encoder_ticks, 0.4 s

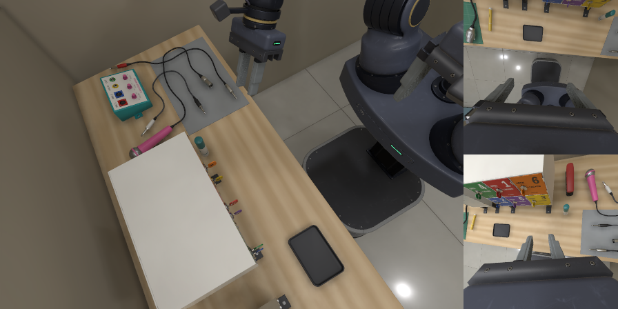R joints -9 6 -3 106 -6 42 -1, 480 -185 1093, 43 27 -86, 16 -96 -22, 32. L joints -45 12 -12 76 -15 104 31, 367 111 1252, 0 0 -100, 0 -100 0, 110. Torso joints 521. Camera 637 148 1563, -10 -40 -91, -87 47 -11
1948,2119,2010,3259,1975,2530,2033,32,1531,2179,1914,2907,1882,3232,2406,110,521

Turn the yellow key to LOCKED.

1971,2214,2005,3379,1983,2140,2017,32,1539,2173,1911,2879,1876,3263,2386,110,521
